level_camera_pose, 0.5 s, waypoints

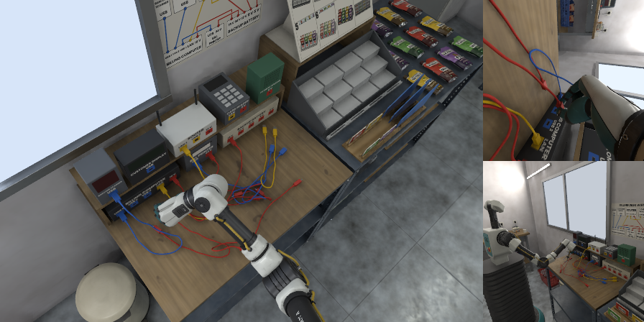R -205 1059 432, -60 67 43, -55 4 -83, 1, tips 14 35 124, 16 58 126, 7 44 64, -10 42 57, -22 42 51. Base. Camera 1967, 4 86 51, 100 -5 0
R449765358440567543445504417001t500500500i500500500m500500500r500500500l500500500 B500500500

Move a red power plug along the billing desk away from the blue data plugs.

R457735354432561540463519409000t503524491i504477490m500501499r500502499l501499501
